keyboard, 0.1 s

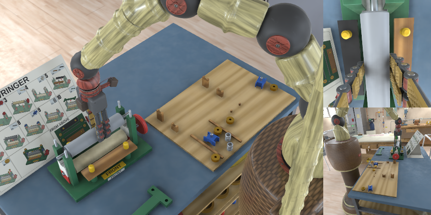R -247 1103 985, 0 100 0, 66 0 -75, 43. Base. Camera 2110, -3 71 70, 100 4 0

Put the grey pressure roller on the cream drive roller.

> x9
